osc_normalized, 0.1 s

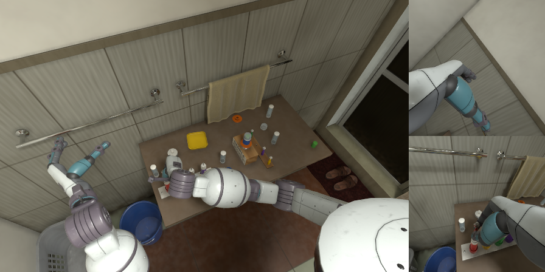R 661 208 177, 22 37 -90, 85 -53 -1, 0, tips 22 45 153, 24 71 154, 9 56 79. L 680 406 525, 85 -52 -10, -52 -86 3, 119, tips 21 13 152, 30 -130 154, 6 -130 154. Base. Camera 176 224 1106, 53 -23 -82, -42 -91 -2

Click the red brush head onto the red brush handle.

[0.001, -0.001, -0.013, 0.000, 0.000, 0.000, 1.00, 0.004, 0.039, -0.017, 0.008, -0.038, -0.017, 0.000, 0.000, 0.000, 0.000, 0.000, 0.000, 0.000, 0.000, 0.000, -1.00, 0.000, 0.000, 0.000, 0.000, 0.000, 0.000, 0.000, 0.000, 0.000, 0.000, 0.000, 0.000]
